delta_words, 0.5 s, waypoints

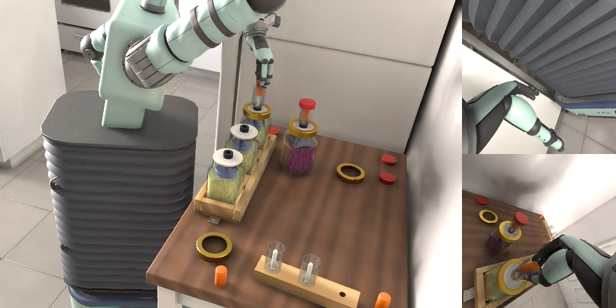R 116 485 1087, 0 100 0, 29 0 -96, 19, tips 13 20 105, 18 53 106, 3 52 105. L -207 1008 1489, 0 100 0, -68 0 73, 81, tips 13 10 103, 18 -89 104, 3 -89 105. Base. Camera 1521, 4 55 84, 100 -8 0

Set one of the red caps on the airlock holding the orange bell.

R right 6 up 17 away 11 ccw 8 open 29t500488499i500518499m500517500 L right 0 tipaway 0 B500500500
